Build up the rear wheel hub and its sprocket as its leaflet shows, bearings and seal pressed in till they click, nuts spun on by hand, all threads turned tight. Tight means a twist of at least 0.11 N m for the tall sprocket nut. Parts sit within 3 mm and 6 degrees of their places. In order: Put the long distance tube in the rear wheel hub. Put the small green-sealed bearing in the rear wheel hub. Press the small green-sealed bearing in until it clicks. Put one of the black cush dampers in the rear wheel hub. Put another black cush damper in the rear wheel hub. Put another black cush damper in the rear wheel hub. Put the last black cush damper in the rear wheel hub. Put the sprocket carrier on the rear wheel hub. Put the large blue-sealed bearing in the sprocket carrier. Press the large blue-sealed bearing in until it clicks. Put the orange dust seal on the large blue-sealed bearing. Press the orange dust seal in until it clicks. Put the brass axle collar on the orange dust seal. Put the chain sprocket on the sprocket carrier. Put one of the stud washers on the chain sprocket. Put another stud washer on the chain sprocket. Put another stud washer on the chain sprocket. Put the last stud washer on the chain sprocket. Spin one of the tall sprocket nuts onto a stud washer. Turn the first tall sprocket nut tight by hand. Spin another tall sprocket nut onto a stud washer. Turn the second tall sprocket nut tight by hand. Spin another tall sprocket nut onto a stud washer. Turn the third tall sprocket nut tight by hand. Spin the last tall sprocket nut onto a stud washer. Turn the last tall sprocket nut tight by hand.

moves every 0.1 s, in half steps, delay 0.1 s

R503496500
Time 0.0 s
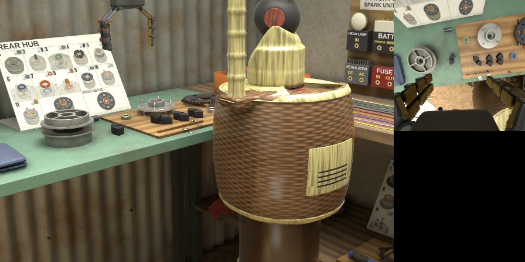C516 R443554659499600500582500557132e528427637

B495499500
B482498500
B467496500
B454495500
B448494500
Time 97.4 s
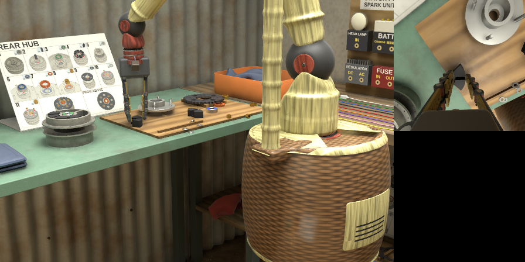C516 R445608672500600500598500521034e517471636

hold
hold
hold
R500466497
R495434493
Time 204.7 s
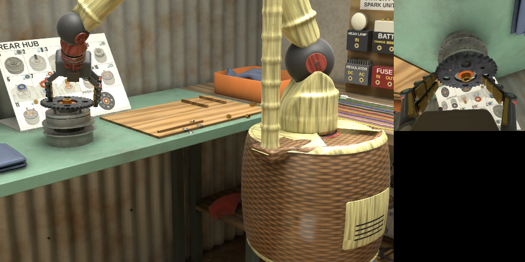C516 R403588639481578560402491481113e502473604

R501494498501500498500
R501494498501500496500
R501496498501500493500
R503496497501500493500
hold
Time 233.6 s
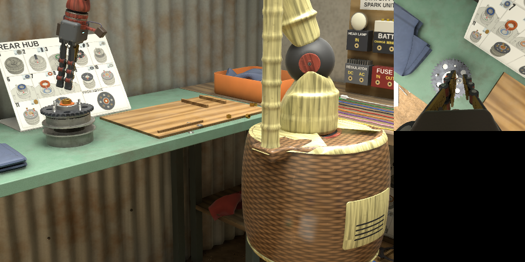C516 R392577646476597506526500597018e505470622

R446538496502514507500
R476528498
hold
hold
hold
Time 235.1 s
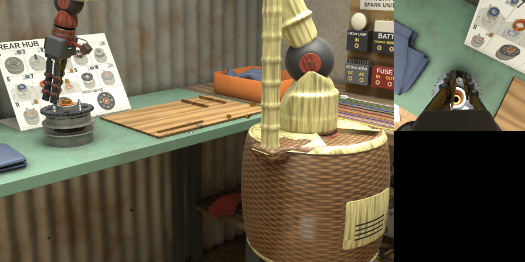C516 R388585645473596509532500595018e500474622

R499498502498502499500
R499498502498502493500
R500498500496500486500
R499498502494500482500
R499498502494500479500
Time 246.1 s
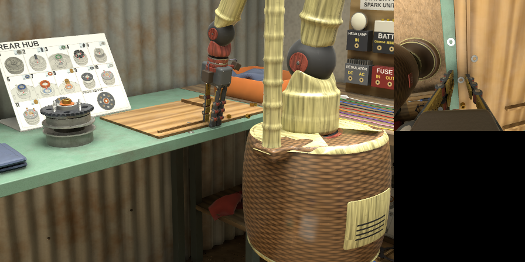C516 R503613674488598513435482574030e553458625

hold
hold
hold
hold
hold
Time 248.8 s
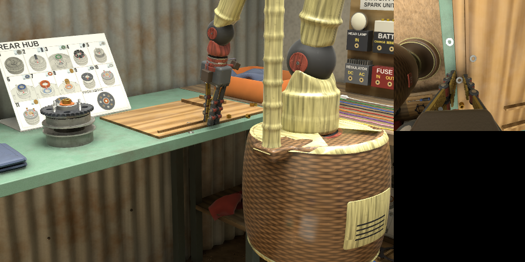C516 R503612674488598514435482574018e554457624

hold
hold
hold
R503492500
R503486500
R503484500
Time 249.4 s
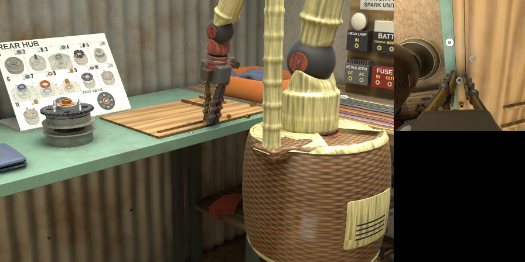C516 R503611674488598513435482574018e554457624

R498482499
R482474490
R460470480
R434478466
R422496459
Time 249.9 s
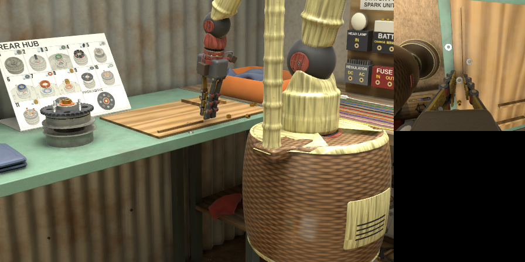C516 R497605671488598514435482574018e555456621

R432514467
R454528474
R477524486
R494512495
R503504500
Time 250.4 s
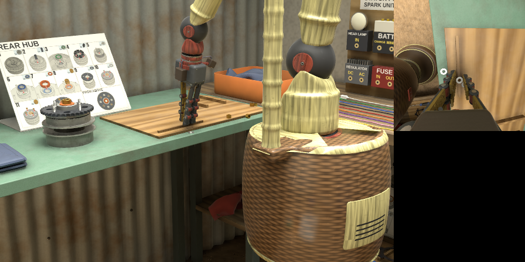C516 R483610665489598514435482574018e546458623

R506504499499500502509
hold
hold
hold
hold
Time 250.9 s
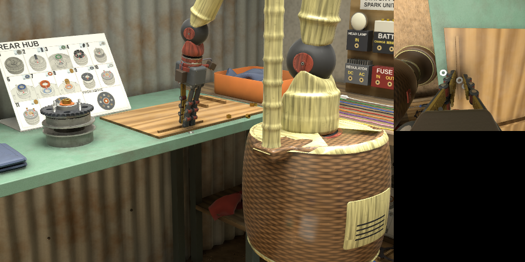C516 R484611665488598513435482574023e545459624

hold
hold
R503496500492500494500
R502496501486500486500
R497498503483500483500
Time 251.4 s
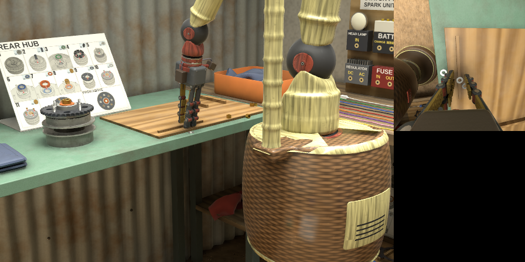C516 R484611665491599510435487574027e543459626

R496498502483500486500
R501498498488500490500
hold
R504496498
R503496500500500503489
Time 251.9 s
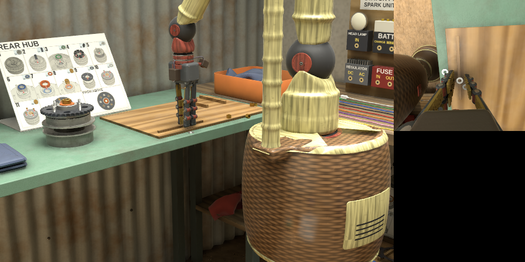C516 R483611665501600500434501575027e538460630

hold
hold
hold
hold
hold
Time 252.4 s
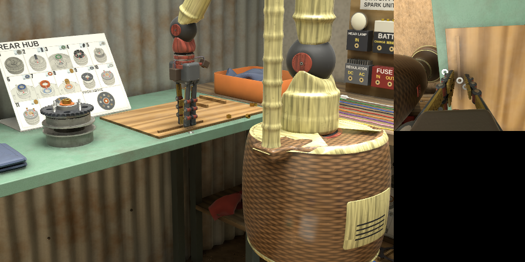C516 R483611665500600500434500575025e539460630

hold
hold
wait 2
R503490500
R503480500
R501454498
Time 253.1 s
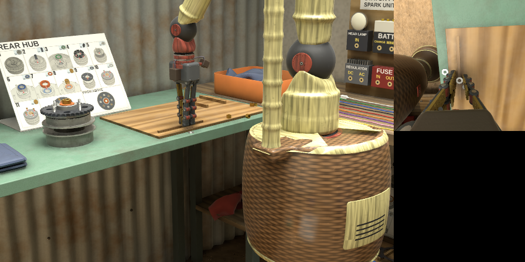C516 R483610666500600500434500575018e540460629

R497426497499500502500
R488396495497500503500
R478382489496500505500
R453384479493500505500
R430402468492502506500
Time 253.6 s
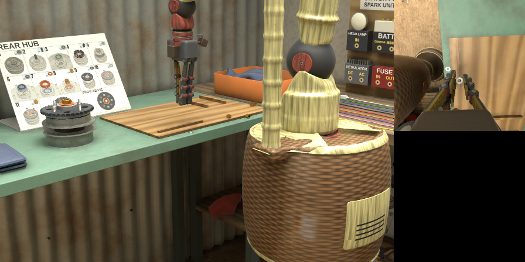C516 R480587664497600498434499575018e552453620

R404436459492500506500
R389468452492500506500
R382488448492500506500
R380494447492500509500
R381496446492500509500
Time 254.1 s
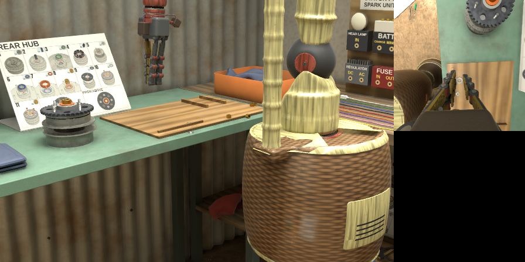C516 R453576653492599493434500575018e540455622

R383496444491500511500
R380498444491500511500
R380498444492500509500
R380500444492500509500
R381498446494500511500
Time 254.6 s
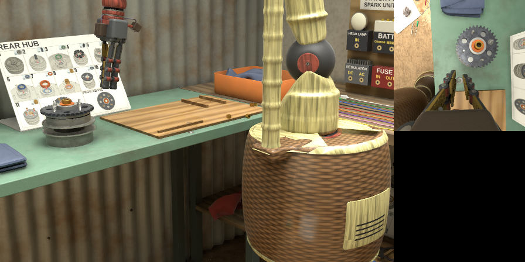C516 R422576639486598486434501575018e520462623

R381500446494502511500
R384502448494502511500
R402514455494500508500
R424524466
R460528480
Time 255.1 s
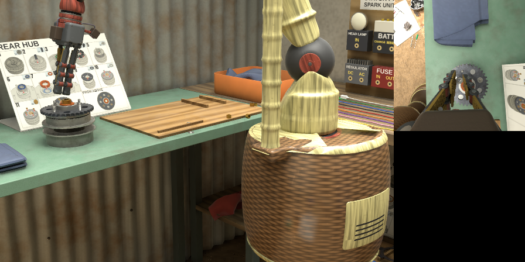C516 R393578627481596482434501575018e502473622

R486524491499500504500
R501512498
Re487500503
hold
hold
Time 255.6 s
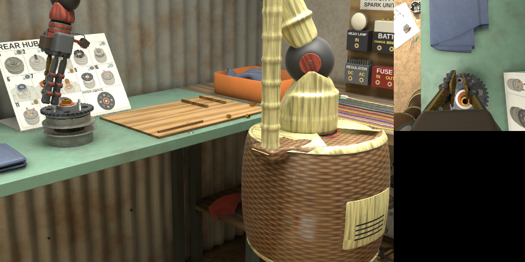C516 R389582625479596481434500575018e499474622

hold
R515500507
R523504514
R521506512
R509504505
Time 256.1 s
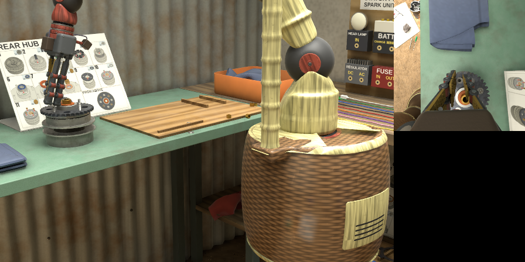C516 R392584627479596481434500575018e501473622

R503504500
R501502498
hold
R504498498
hold
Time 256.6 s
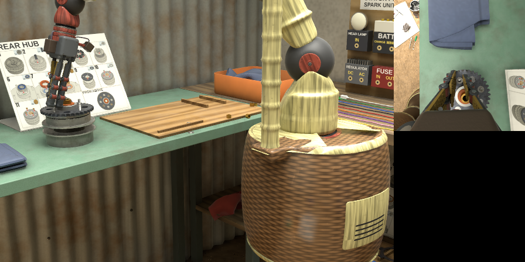C516 R392585627479596481434500575018e500474622

R501498498
R500498497501500498500
R500498497505500494500
R500498497510500491500
R500498497514500486500
R500496497516500484500
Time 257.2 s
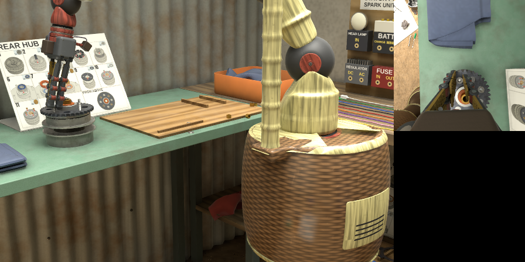C516 R391586627483597485434500575018e498475621

R500498497517500483500
R501500498517500483500
R501502498516502484500
R504504498509500489500
R504506498
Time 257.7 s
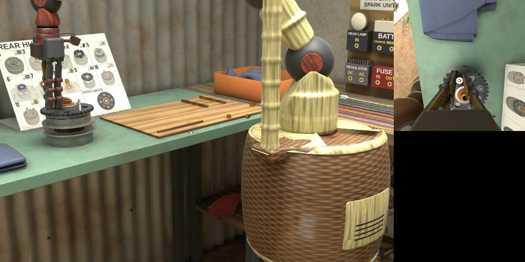C516 R391587626499600500434500576018e490481617

R503504500500500500500
R503504500
R503502500
hold
hold
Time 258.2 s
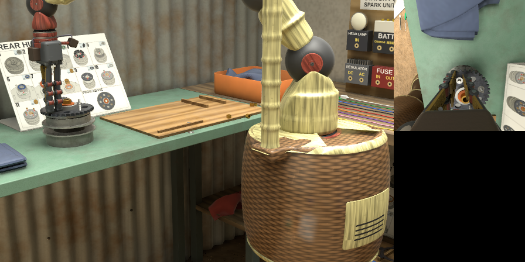C516 R391589626500600500434500575018e489482617

hold
R504496498500500500506
hold
hold
hold
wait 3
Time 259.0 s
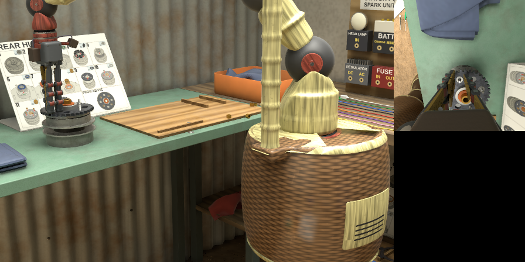C516 R391589626500600500434500575024e489482617

hold
R516468506
R535440511
R570432522
R601452532498500499500
R619474539
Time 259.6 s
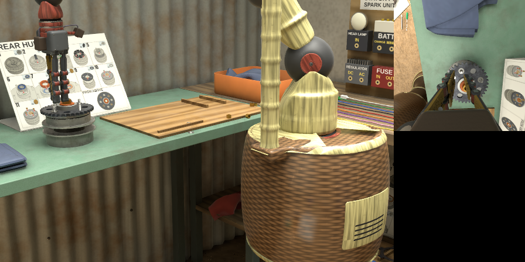C516 R397580628500600500434500575024e497475617

R621488539498498496500
R623498540498498496500
R623498540498498496500
R626496540
R626496540498500496500
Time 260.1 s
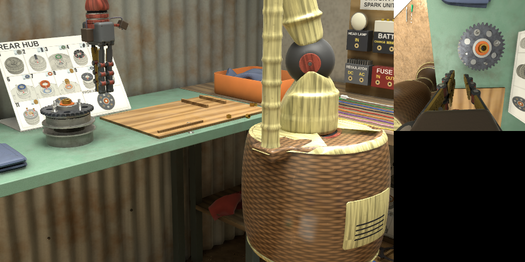C516 R431577639500600498433502574024e525459620

R626496540
R623496540498498496500
R623496540498498496500
R623500540498498496500
R623506540499500494500e558482496
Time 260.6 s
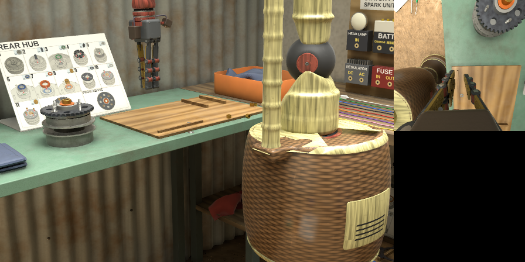C516 R463577649502600496433504574024e547453619

R619520539499500494500
R602550533
R582582527498498496500
R556602518
R535608511
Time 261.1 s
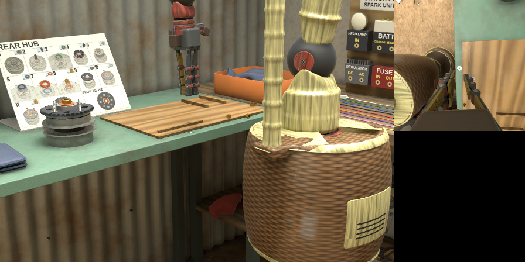C516 R489590657504600494432507573024e551453621

R519596505
R510576501501500498500
R506540499
R504514498
hold
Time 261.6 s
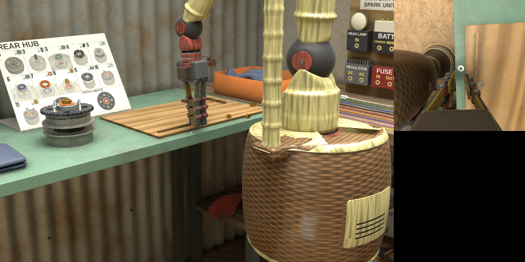C516 R492610658506600494432509573024e541458628

hold
R508500494e508512494
R512504489500498500500
R517508486
R512506489
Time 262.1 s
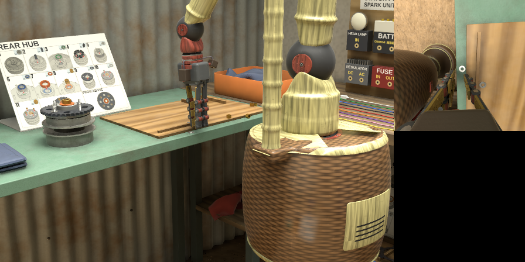C516 R493611657506600494432508573024e543459626

R509512492
R505512497
R503510500
R503508500
hold
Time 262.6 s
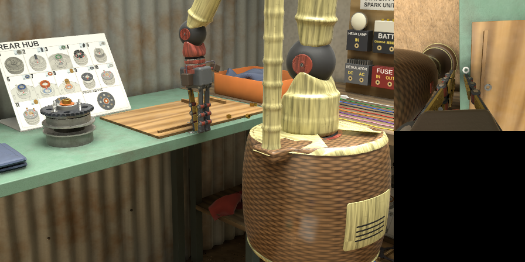C516 R494614656506600494432508573024e542460627

hold
R499500494
R496500492
R490500487
R487500484
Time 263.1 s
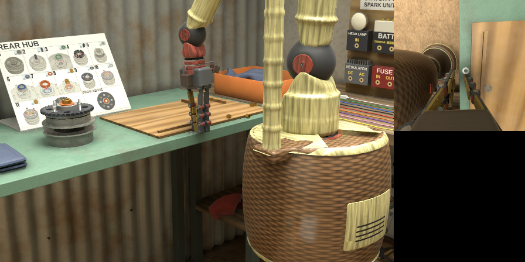C516 R493614655505600495432508573024e541460627

R483500480
R479500475
R475500471
R475500471
R473500470
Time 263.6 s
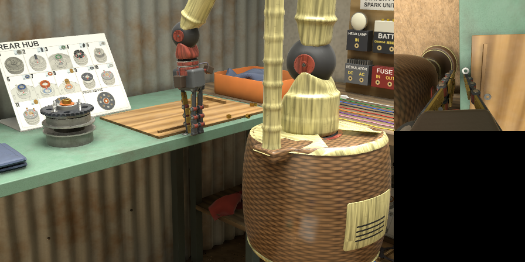C516 R488614649506600495432508573024e538460625

R473500470
R472500471
R472500471
R472500471
R475500471
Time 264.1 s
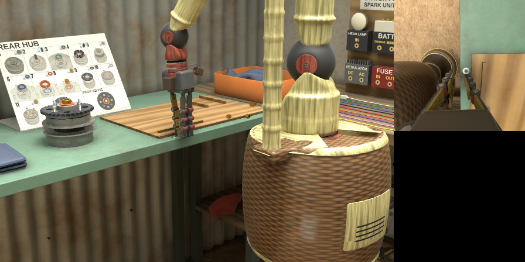C516 R480614642506600495432508573024e534461623

R475500471
R475500471
R478500474
R482502477
R486502483
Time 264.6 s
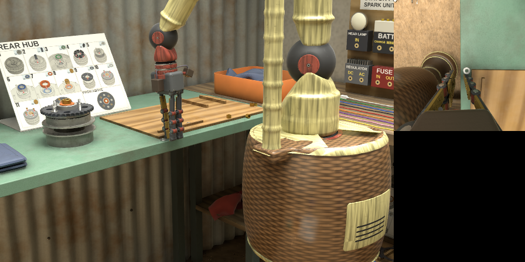C516 R473614635506600495432508573024e530462621

R490502487
R496500492
hold
hold
hold
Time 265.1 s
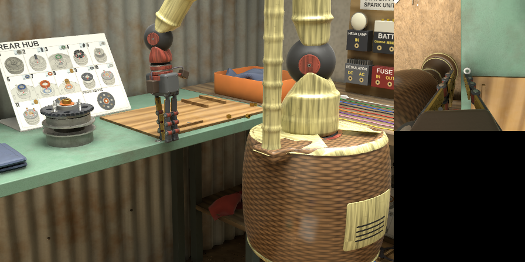C516 R470614633505600494432508573024e529463620

R503496500
R502490501502500501506
R494482498506500505500
R487476494509502510500
R485482496517504517500
R487492497523504522500
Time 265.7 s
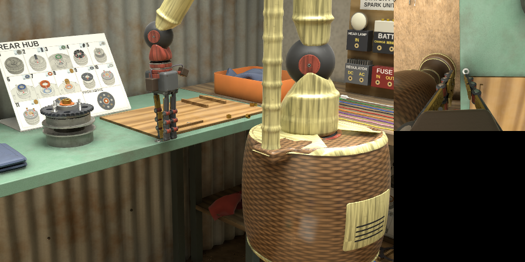C516 R468611632501600499432501574030e534461617

R484500494522502521500
R479502491516502516500
R484502494
hold
hold
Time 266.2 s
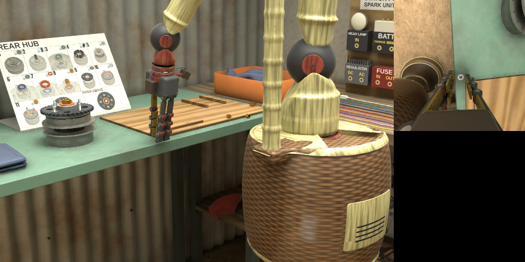C516 R464612631489598513435483574030e535461614

hold
hold
hold
R501504498502498501505
R501510496502496501500
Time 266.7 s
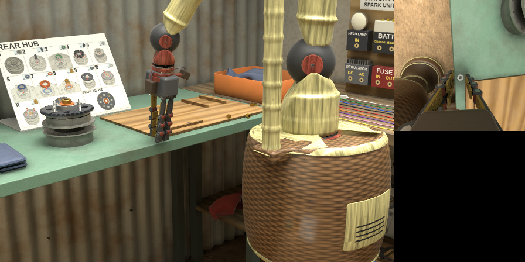C516 R464612631488598513435482574030e535461614

R503512497
R501510498
R503508500
R503506500
hold
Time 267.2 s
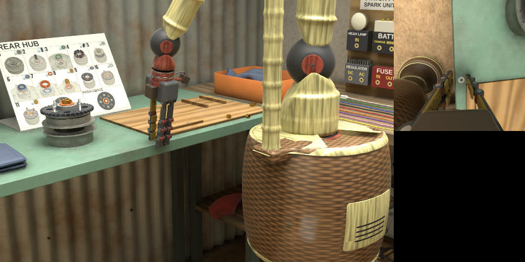C516 R464615631488598513434482573035e533462614

hold
R505500497
R508498494
R510498491
R513498490
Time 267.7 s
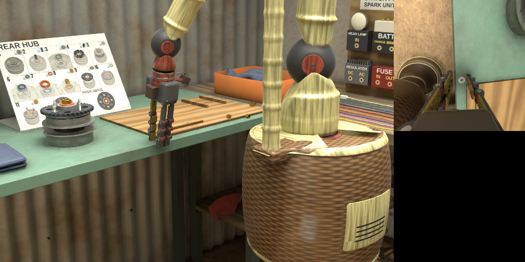C516 R464615631487598514434481573036e534462614

R513498490
R510498491
hold
hold
R499496504
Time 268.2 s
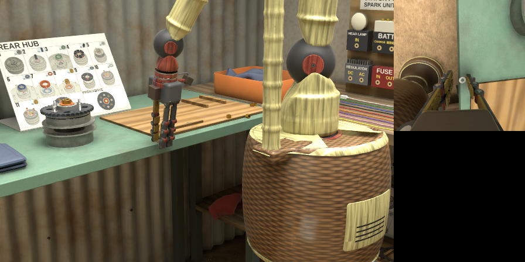C516 R466615628488598514434482572035e535462613

R495496509498500499485
R494496508
hold
R503496500
hold
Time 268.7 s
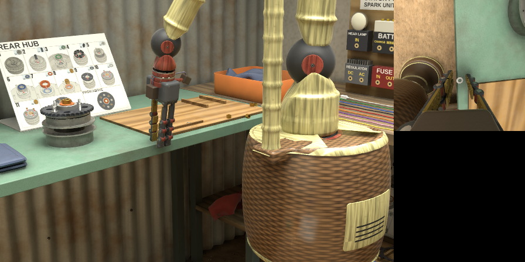C516 R465615630488598513434483573029e534462614

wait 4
R503498500
R503500500
hold
hold
R503500500500500500497
hold
hold
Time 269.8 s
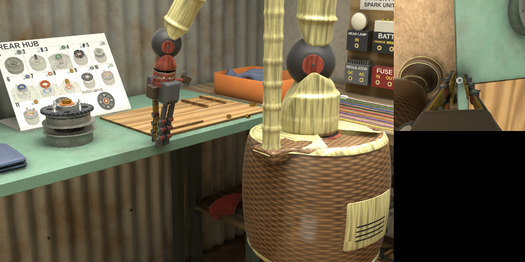C516 R465615630488598513434482573020e534462614

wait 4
R503498500
hold
hold
R503496500
R503494500
R503490500
